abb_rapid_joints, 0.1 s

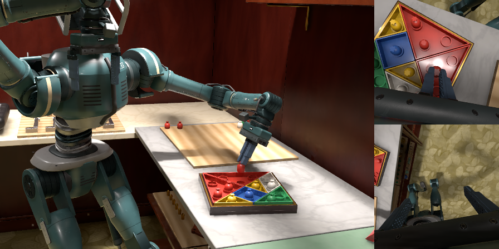R joints 153 46 -118 105 -46 100 -128, 355 -217 399, 0 0 -100, 0 -100 0, 110. L joints 58 51 -51 83 -86 100 -89, 476 277 99, -18 -39 -90, -89 45 -1, 11. Torso joints 367. Base. Camera 1242 -884 600, -63 73 -27, 75 66 3
T_ROB_R: MoveAbsJ [152.8,45.7,-118.5,104.6,-45.8,100.1,-128.2], vmax, fine, tool0;
T_ROB_R: g_MoveTo 110.0;
T_ROB_L: MoveAbsJ [58.2,50.6,-51.2,82.6,-85.6,99.7,-88.7], vmax, fine, tool0;
T_ROB_L: g_MoveTo 11.5;
Set_torso [367.0];
Set_base [0.0,0.0,0.0];

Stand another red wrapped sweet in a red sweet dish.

T_ROB_L: MoveAbsJ [57.4,48.7,-52.3,80.6,-87.1,98.2,-91.5], vmax, fine, tool0;
T_ROB_L: g_MoveTo 0.3;
Set_base [0.1,-0.1,0.0];
